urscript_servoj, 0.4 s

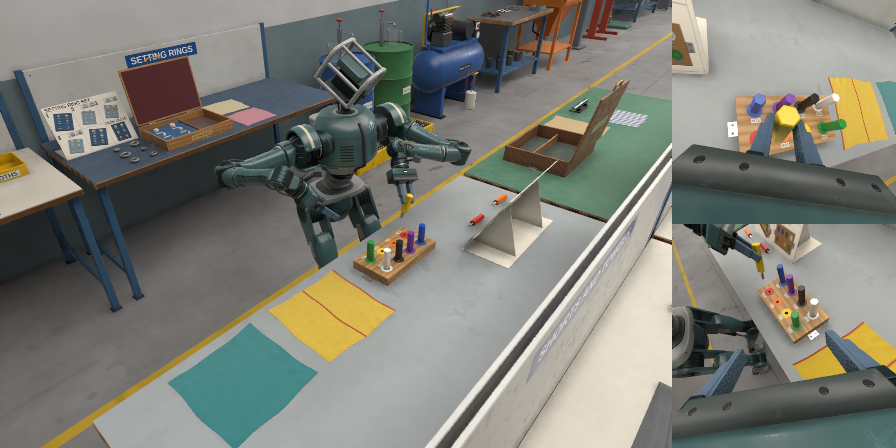R joints 75 86 -59 104 132 -84 -58, 393 -321 1099, 11 70 -71, 98 -17 -2, 110. L joints 74 27 -75 135 41 -97 94, 405 18 1017, 65 -25 -72, -12 -97 22, 27. Torso joints 386. Base. Camera 1521 -1003 1889, -71 45 -54, 55 84 -3
servoj([1.3100, 1.5014, -1.0237, 1.8148, 2.3118, -1.4582, -1.0110]) # right
rq_move(0) # right
servoj([1.2877, 0.4760, -1.3014, 2.3547, 0.7090, -1.6961, 1.6361]) # left
rq_move(193) # left
set_torso([0.386])
set_base([0.000, 0.000, 0.0000])

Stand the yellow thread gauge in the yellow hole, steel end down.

servoj([1.3090, 1.5023, -1.0244, 1.8152, 2.3126, -1.4568, -1.0128]) # right
servoj([1.3233, 0.2343, -1.5155, 2.1528, 0.4969, -1.6102, 1.5246]) # left
rq_move(255) # left
